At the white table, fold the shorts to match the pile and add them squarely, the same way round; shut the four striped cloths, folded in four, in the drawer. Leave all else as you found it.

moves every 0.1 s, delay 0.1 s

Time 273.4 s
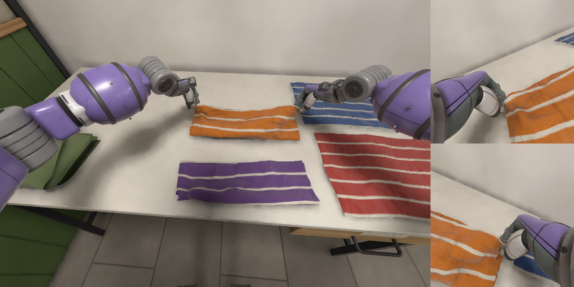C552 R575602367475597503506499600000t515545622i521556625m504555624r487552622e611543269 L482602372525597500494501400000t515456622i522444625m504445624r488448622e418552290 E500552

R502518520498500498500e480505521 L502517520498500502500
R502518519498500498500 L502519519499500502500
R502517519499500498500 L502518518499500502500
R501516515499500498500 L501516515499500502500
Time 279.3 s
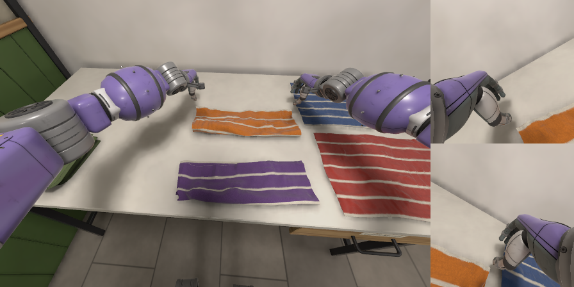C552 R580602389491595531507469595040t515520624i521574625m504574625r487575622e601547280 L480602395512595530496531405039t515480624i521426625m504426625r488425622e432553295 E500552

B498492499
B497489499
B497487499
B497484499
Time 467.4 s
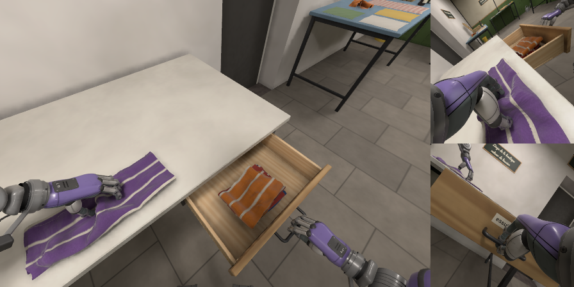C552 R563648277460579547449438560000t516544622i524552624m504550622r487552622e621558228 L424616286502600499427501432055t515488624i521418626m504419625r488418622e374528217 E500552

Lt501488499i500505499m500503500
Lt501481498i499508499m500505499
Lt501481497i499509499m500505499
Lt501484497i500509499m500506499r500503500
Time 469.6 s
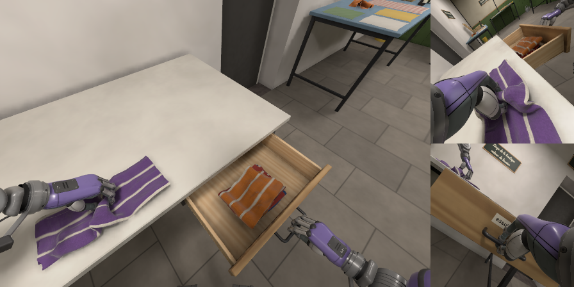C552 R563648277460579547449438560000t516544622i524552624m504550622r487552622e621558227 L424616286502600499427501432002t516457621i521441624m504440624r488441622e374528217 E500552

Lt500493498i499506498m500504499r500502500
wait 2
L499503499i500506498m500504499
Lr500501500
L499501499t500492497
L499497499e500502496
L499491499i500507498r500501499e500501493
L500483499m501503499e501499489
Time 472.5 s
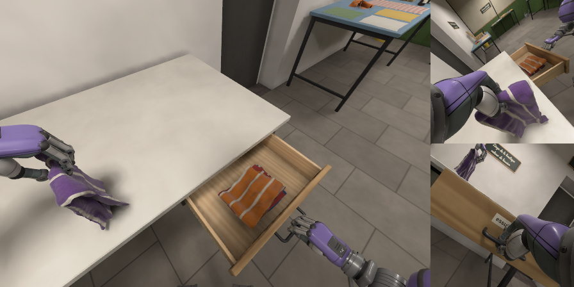C552 R563648277460579547449438560000t516544622i524552624m504550622r487552622e621558228 L424573287503600502425503434000t517457622i521441625m504442625r488446622e377527203 E500552

hold
hold
L504495503
L508489508501501499500
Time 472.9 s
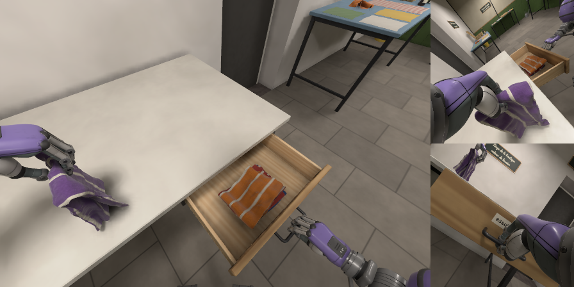C552 R563648277460579547449438560000t516544622i524552624m504550622r487552622e621558227 L424573287503600502425503434000t517457622i521441625m504442625r488446622e377527203 E500552

L513482513
L517478516502501498500
L520480518
L523483518
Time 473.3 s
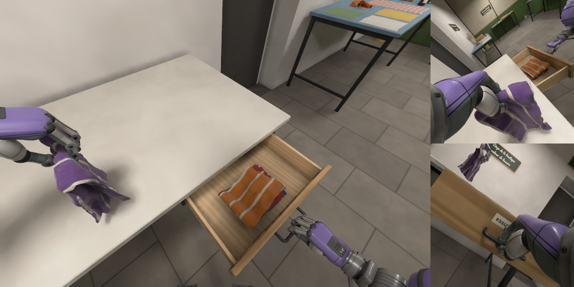C552 R563648277460579547449438560000t516544622i524552624m504550622r487552622e621558227 L429566292504600503424505435000t517457622i521441625m504442625r488446622e375527211 E500552

L527490517
L530497516
L531499516501500499500
L532499516
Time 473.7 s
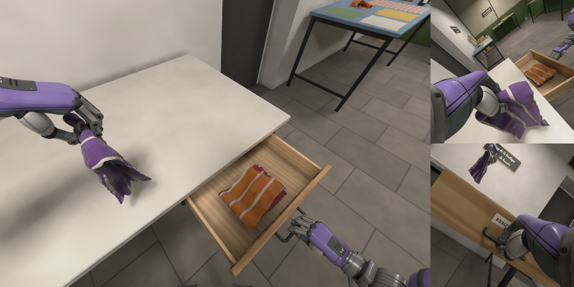C552 R563648277460579547449438560000t516544622i524552624m504550622r487552622e621558227 L441561300505600504424506435000t517457622i521441625m504442625r488446622e374526226 E500552

L532499516
L532499516
L531499516e511496539
L531499516
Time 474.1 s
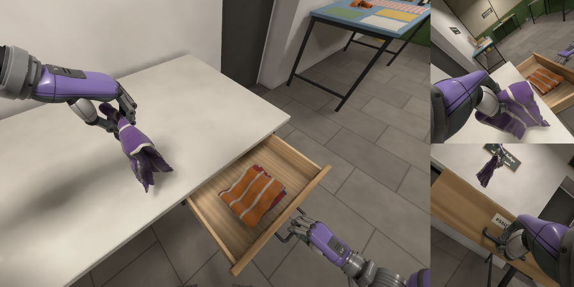C552 R563648277460579547449438560000t516544622i524552624m504550622r487552622e621558227 L455561308505600504424507435000t517457622i521441625m504442625r488446622e377527244 E500552

L531498516
L532499516
L532499516
L532499516
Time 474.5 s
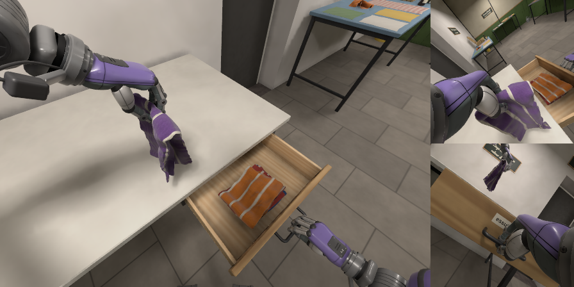C552 R563648277460579547449438560000t516544622i524552624m504550622r487552622e621558227 L469561315505600504424507435000t517457622i521441625m504442625r488446622e383525260 E500552

L532499516
L531499515e525495530
L532500511e525493527
L534500507e525496525
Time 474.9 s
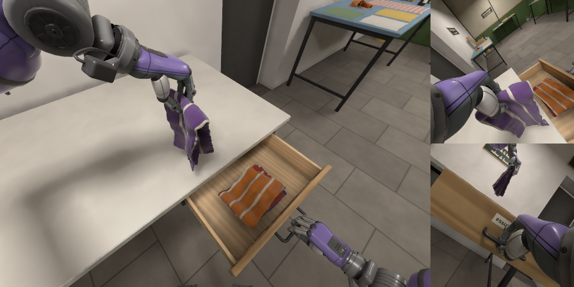C552 R563648277460579547449438560000t516544622i524552624m504550622r487552622e621558227 L483560322505600504424507435000t517457622i521441625m504442625r488446622e393524275 E500552

L534500505
L535500504
L535500504
L535500504
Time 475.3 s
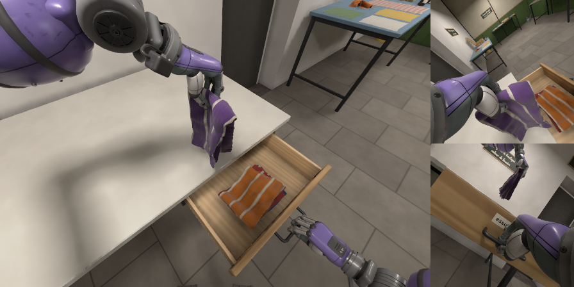C552 R563648277460579547449438560000t516544622i524552624m504550622r487552622e621558227 L498561325505600504424507435000t517457622i521441625m504442625r488446622e405523286 E500552

L536500503
L535500503e530497516
L536500504e533495515
L536500504e532496513
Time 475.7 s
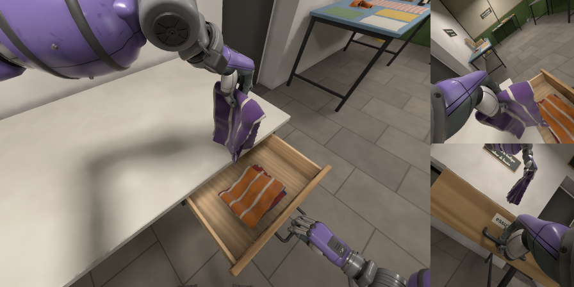C552 R563648277460579547449438560000t516544622i524552624m504550622r487552622e621558227 L513561327505600504424507435000t517457622i521441625m504442625r488446622e419522294 E500552

L535501504
L534501504
L535500503
L536500503
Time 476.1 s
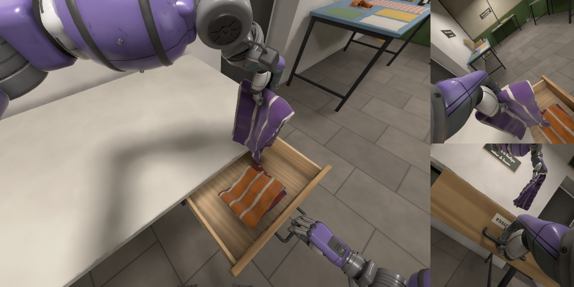C552 R563648277460579547449438560000t516544622i524552624m504550622r487552622e621558227 L529561329505600504424507435000t517457622i521441625m504442625r488446622e433521299 E500552

L536500504
L535501504e536497503
L534505501
L532510498
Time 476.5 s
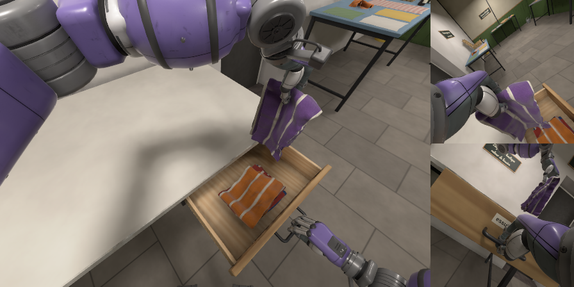C552 R563648277460579547449438560000t516544622i524552624m504550622r487552622e621558227 L545562331505600504424507435000t517457622i521441625m504442625r488446622e449521302 E500552

L531514496
L530517495
L522523496
L513528498e511513498
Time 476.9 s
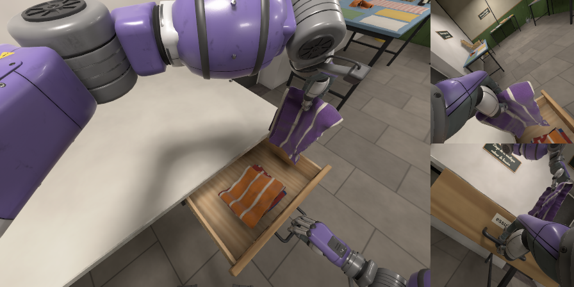C552 R563648277460579547449438560000t516544622i524552624m504550622r487552622e621558227 L558568330505600504424507435000t517457622i521441625m504442625r488446622e462524301 E500552

L506532500e506514499
L502533501
L501529500
L500519500e501516499
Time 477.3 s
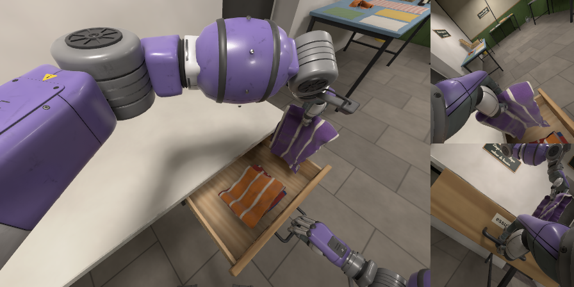C552 R563648277460579547449438560000t516544622i524552624m504550622r487552622e621558227 L562581330505600504424507435000t517457622i521441625m504442625r488446622e466531301 E500552

L500510500e500511499
Le501504500
L500499499
hold
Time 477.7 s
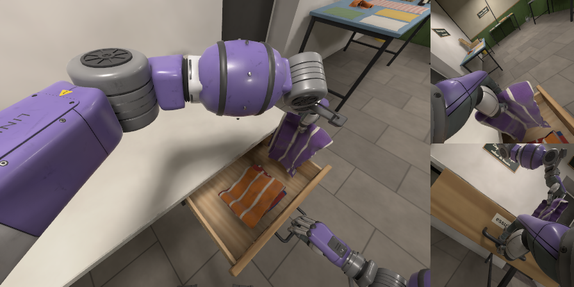C552 R563648277460579547449438560000t516544622i524552624m504550622r487552622e621558227 L562587330505600505424507435000t517457622i521441625m504442625r488446622e467535300 E500552

hold
hold
hold
hold
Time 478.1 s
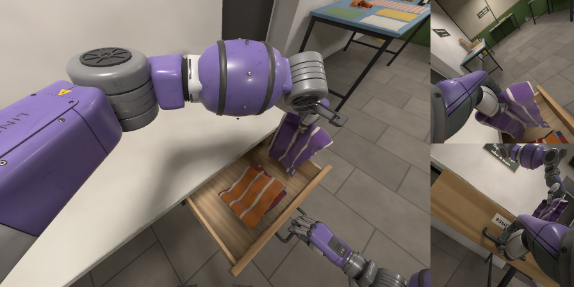C552 R563647277460579547449438560000t516544622i524552624m504550622r487552622e621558227 L562586330506600505424507435000t517457622i521441625m504442625r488446622e466535300 E500552

hold
hold
hold
hold
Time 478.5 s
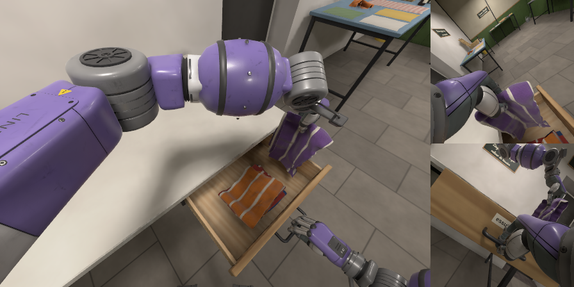C552 R563647277460579547449438560000t516544622i524552624m504550622r487552622e621558227 L562586330505600505424507435000t517457622i521441625m504442625r488446622e466535300 E500552

hold
hold
hold
hold
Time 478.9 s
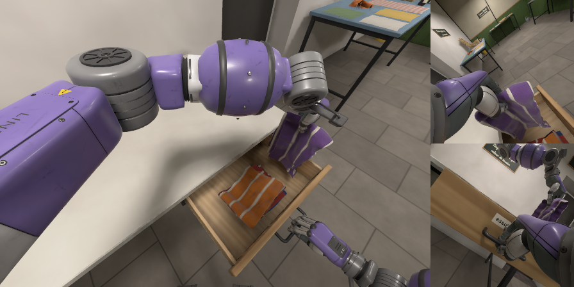C552 R563647277460579547449438560000t516544622i524552624m504550622r487552622e621558227 L562586330505600505424507435000t517457622i521441625m504442625r488446622e466535300 E500552

hold
hold
hold
hold
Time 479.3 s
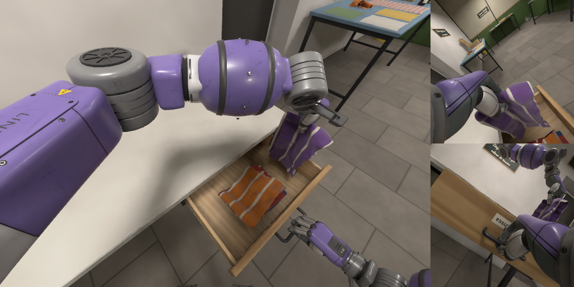C552 R563647277460579547449438560000t516544622i524552624m504550622r487552622e621558227 L562586330505600505424507435000t517457622i521441625m504442625r488446622e466535300 E500552

L498504498
L496509496
L493515494
L491519493e491517499
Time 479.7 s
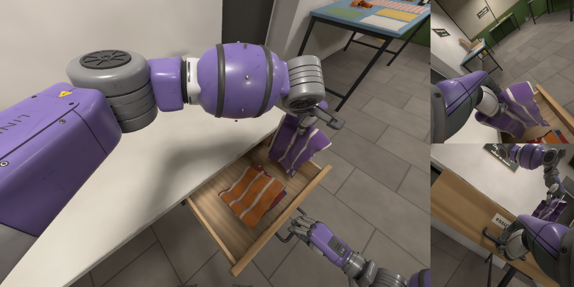C552 R563647277460579547449438560000t516544622i524552624m504550622r487552622e621558227 L562588329505600505424507435000t517457622i521441625m504442625r488446622e466536300 E500552

L491521493e491524497
L492521492
L493521493
L493521493501500499500
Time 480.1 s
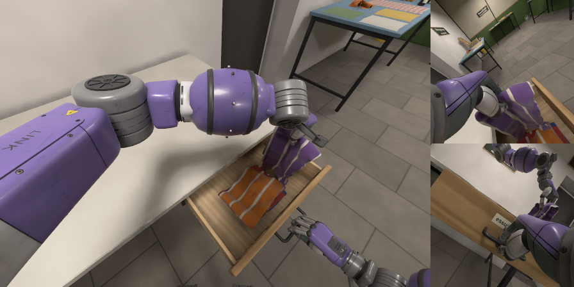C552 R563648277460579547449438560000t516544622i524552624m504550622r487552622e621558227 L558597326505600505424507435000t517457622i521441625m504442625r488446622e462545299 E500552

L489517491502500498500
L485511488502500497500
L483508485502500497500
L482508484503500497500
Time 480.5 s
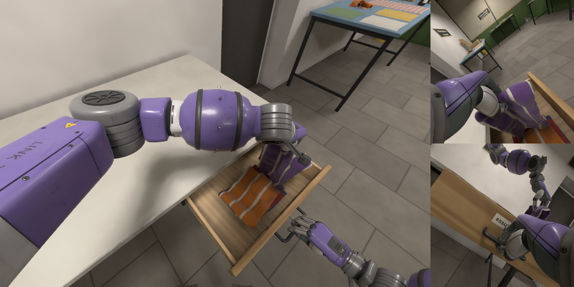C552 R563648277460579547449438560000t516544622i524552624m504550622r487552622e621558227 L554605323508599507424511435000t517457622i521441625m504442625r488446622e456551298 E500552

L482509485503500496500
L483511486503500496500
L484512486503501496500
L484513486504500496500e479515491
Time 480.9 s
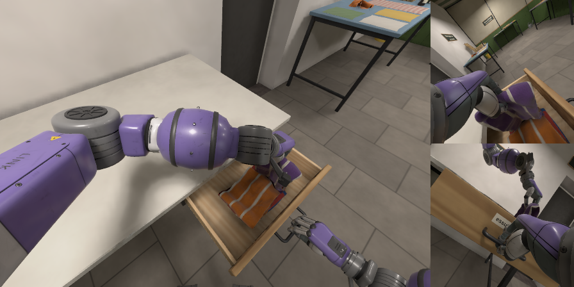C552 R563648277460579547449438560000t516544622i524552624m504550622r487552622e621558227 L546609317514598511425518436000t517457622i521441625m504442625r488446622e446557296 E500552

L484513486504500496500
L485513486503500496500
L485514487503500496500
L486515487503500497500
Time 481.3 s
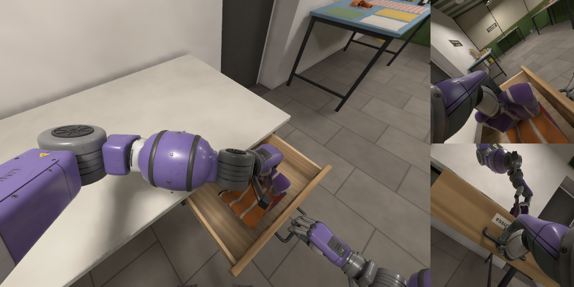C552 R563648277460579547449438560000t516544622i524552624m504550622r487552622e621558227 L540614311520597517427526437000t517457622i521441625m504442625r488446622e437564291 E500552

L486516488503500497500
L486516488503500496500
L485517488503500496500
L486517488503500496500e484513482
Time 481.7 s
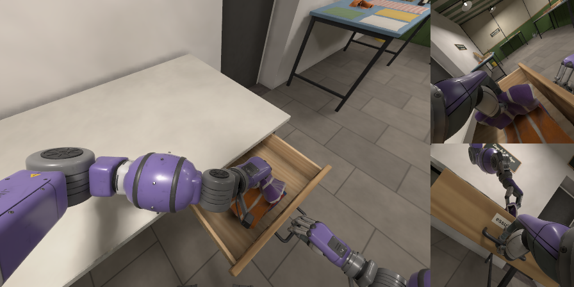C552 R563648277460579547449438560000t516544622i524552624m504550622r487552622e621558227 L534621306525594521428533439000t517457622i521441625m504442625r488446622e429572284 E500552

L487517489503500496500
L487518489503500497500
L487519489503500497500
L488518490503500496500
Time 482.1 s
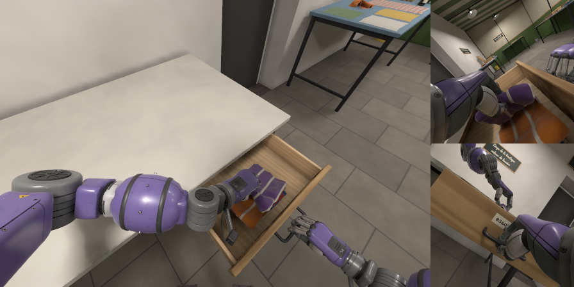C552 R563648277460579547449438560000t516544622i524552624m504550622r487552622e621558227 L528629301530592525430539440000t517457622i521441625m504442625r488446622e422578275 E500552

L490514491503500497500
L492510493502500498500
L496505496
hold
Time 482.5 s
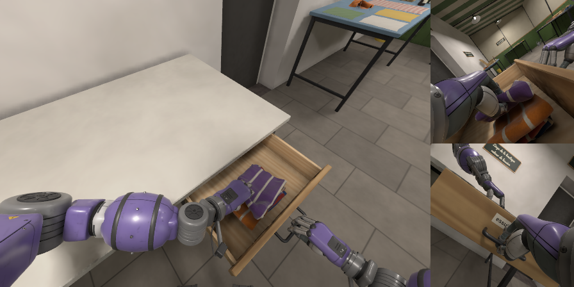C552 R563648277460579547449438560000t516544622i524552624m504550622r487552622e621558227 L524635297534589529432545442000t517457622i521441625m504442625r488446622e418583267 E500552

L500500500
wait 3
L499500499
L499501499t500494498i500506498m500503499r500499500
L499501499t499504501i500501500m500499500r500495500
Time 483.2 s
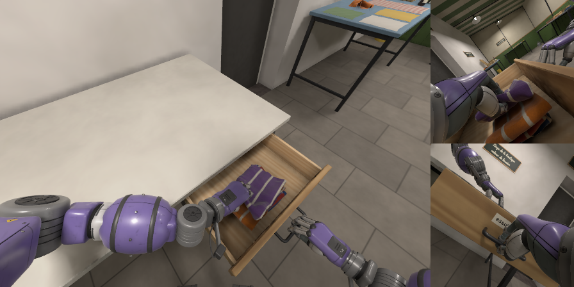C552 R563648277460579547449438560000t516544622i524552624m504550622r487552622e621558227 L524635297534589529432545442000t517457622i521441625m504442625r488446622e417583266 E500552

L499501499t498510502i500498501m500497500r500493500
L498501498t498511502i500497501m500496500
Lt499510501i500494500m500495500r500494500
L499500499t500504500i500497500m500498500r500497500
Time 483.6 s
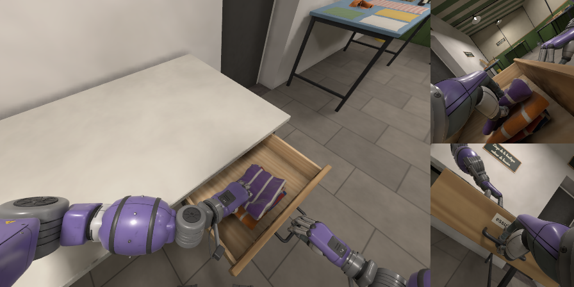C552 R563648277460579547449438560000t516544622i524552624m504550622r487552622e621558227 L523636297534589529432545442013t515467624i521439625m504439625r488439622e417584265 E500552

L499501498t500505500i500495500m500495500r500495500
L498501498499500501500t500503500i500498500m500497500r500497500
L498500498499500502500t500506500i500495500m500494500r500494500
L497499498498500503500t500502500i500497500m500498500r500498500
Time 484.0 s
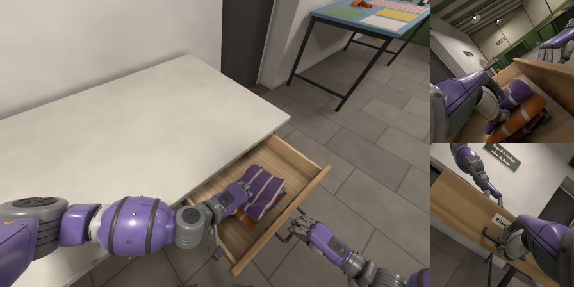C552 R563648277460579547449438560000t516544622i524552624m504550622r487552622e621558227 L522636296534590528432544442023t515472624i521434625m504434625r488433622e416583265 E500552

L497499498498500503500t500506500i500494500m500495500r500495500
L498499498498500502500t500503500i500497500m500497500r500497500
L498499498498500502500t500506500i500494500m500494500r500494500
L498499498498500502500t500503500i500498500m500497500r500497500e501494508
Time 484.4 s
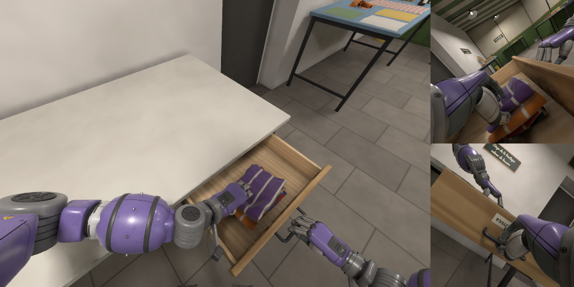C552 R563648277460579547449438560000t516544622i524552624m504550622r487552622e621558227 L521636295530592525430540440034t515478624i521429625m504429625r488428622e416582267 E500552

L499498498498500503500t500506500i500494500m500494500r500494499e501494509
L499498498498500503500t501503500i500498500m500498500r500498499e501496506
Lt501505500i500495500m500496500r500496500e501497504
L499499499499500501500r500497500
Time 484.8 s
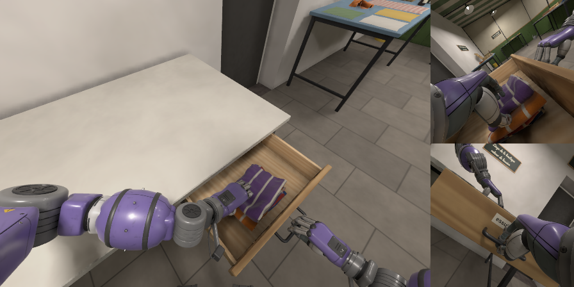C552 R563648277460579547449438560000t516544622i524552624m504550622r487552622e621558227 L520635294527594523429535439044t515483624i521424625m504424625r488423621e417580270 E500552

hold
Lt500501500m500499500
hold
hold
L500491500498500503500t500501500i500499500m500498500r500499500
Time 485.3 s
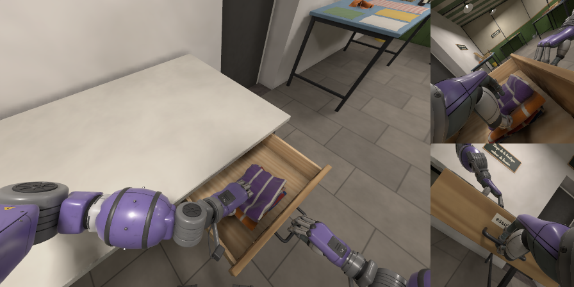C552 R563648277460579547449438560000t516544622i524552624m504550622r487552622e621558227 L520635294526594522428534439050t515486624i521421625m504421625r488420621e417579271 E500552

L501481501495500506500t500503500i500497500m500497500r500497500
L501470501493500508500t500504500i500496500m500496500r500496500
L500464502491500510500t500502500i500498500m500498500r500498500
L496464504493500509500t500505500i500496500m500496500r500496500e506467528
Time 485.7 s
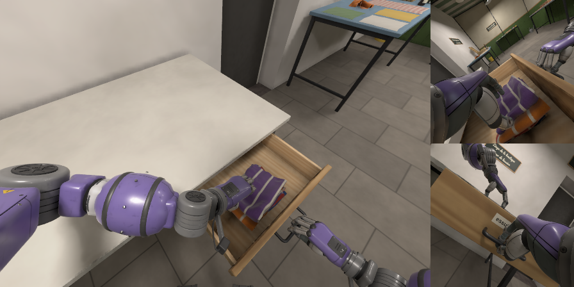C552 R563648277460579547449438560000t516544622i524552624m504550622r487552622e621558227 L520626294517597515426523437056t515489624i521417625m504418625r488417621e418573277 E500552

L492467508495501506500t500502500i500498500m500498500r500498500e500467521
L490470510496500504500t500506500i500494500m500494500r500494500e495470514
L490469511497500504500t500502500i500498500m500498500r500498500
L491470511497500504500t500506500i500494500m500494500r500494500
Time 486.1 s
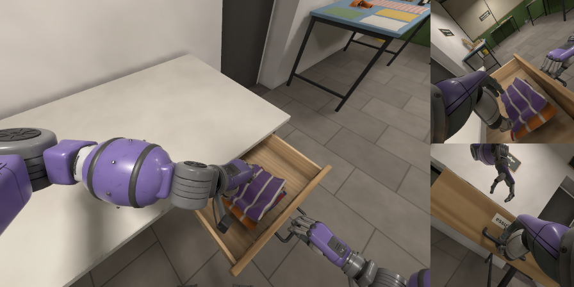C552 R563648277460579547449438560000t516544622i524552624m504550622r487552622e621558227 L516612298509599507424511435065t515493624i521413625m504413625r488412621e419560287 E500552

L489471510497500504500t500502500i500498500m500498500r500498500
L479478509497499503500t500506500i500495500m500494500r500494500
L469487506t500502500i500498500m500498500r500498500e471480489
L462491505499499501500t500505500i500495500m500495500r500495500e465482482
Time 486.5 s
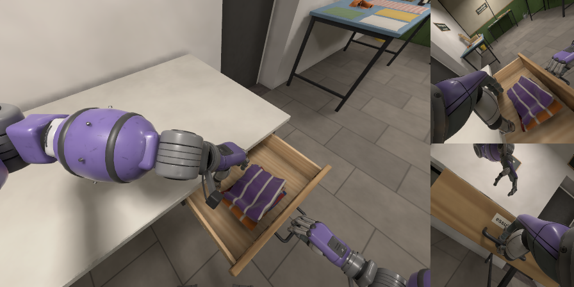C552 R563648277460579547449438560000t516544622i524552624m504550622r487552622e621558227 L509602302504600503424505435075t515498624i521408625m504408625r488407622e414549289 E500552

L459494505t500502500i500498500m500498500r500498500e463484477
L458495505499498501500t500505500i500496500m500495500r500496500e463485473
L458495505t500502500i500498500m500498500r500498500e467485471
L459494504499499501500t500504500i500496500m500496500r500496500
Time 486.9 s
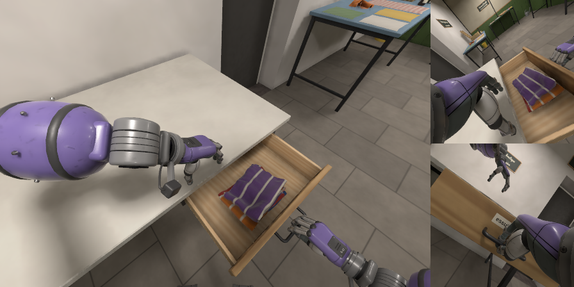C552 R563648277460579547449438560000t516544622i524552624m504550622r487552622e621558227 L491599304503600502426503433084t515503624i521404625m504404625r487403622e399542279 E500552

L458494504499498501500m500498500
L458494505t500504500i500496500m500496500r500496500
L457495505500499501500t500502500i500498500r500498500
L458495505499499501500t500503499i500497499m500496500r500496500
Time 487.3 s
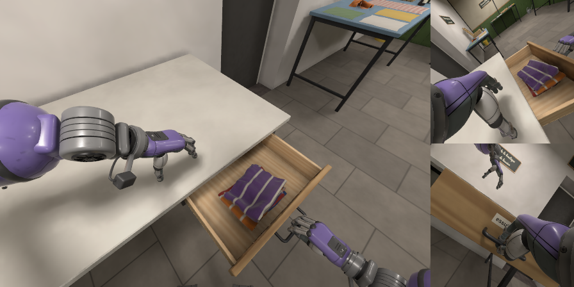C552 R563648277460579547449438560000t516544622i524552624m504550622r487552622e621558227 L473596306502600501427502432092t515507624i521399625m504400625r487399622e386536264 E500552

L460495504499498501500t500502500i500498500r500498500
L467496504t500503499i500497499m500497500r500497500
L477497503500499501500t500502500i500499500
L488498501
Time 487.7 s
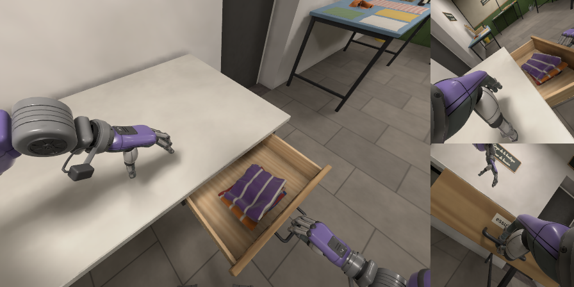C552 R563648277460579547449438560000t516544622i524552624m504550622r487552622e621558228 L457594308501600500428501430096t515510624i521396625m504396625r487396622e379532250 E500552

L495499500
hold
hold
R500495501
R497495505
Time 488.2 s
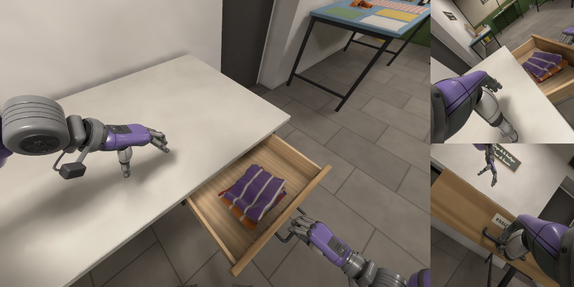C552 R563648277460579547449438560000t516544622i524552624m504550622r487552622e621558227 L455594308500600500429500430096t515511623i521396625m504396625r487395622e378532248 E500552

R493495510
R488494515t504529485i496488494m500497499r501497499 L500500500
R485494519
R483493521r500501500
